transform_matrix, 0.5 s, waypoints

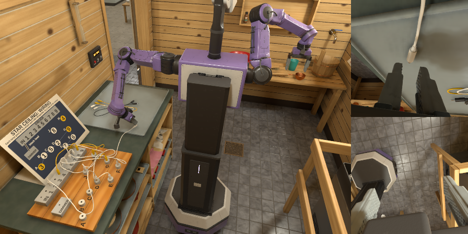R 348 -472 361, 0 0 -100, 0 -100 0, 94. L -37 452 59, 50 -22 -84, 40 92 0, 23. Base. Camera -1115 -86 1023, 76 19 -62, 24 -97 1
right matrix: 1.000 0.000 0.001 0.348 0.000 -1.000 0.000 -0.472 0.001 0.000 -1.000 0.361; gripper: 0.094
left matrix: -0.773 0.396 0.496 -0.037 0.332 0.918 -0.216 0.452 -0.541 -0.003 -0.841 0.059; gripper: 0.023
base: 0.000 0.000 0.000

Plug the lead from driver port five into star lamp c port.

right matrix: 1.000 0.000 0.001 0.348 0.000 -1.000 0.000 -0.473 0.001 0.000 -1.000 0.361
left matrix: -0.672 0.410 0.616 -0.034 0.300 0.912 -0.279 0.452 -0.677 -0.003 -0.736 0.026
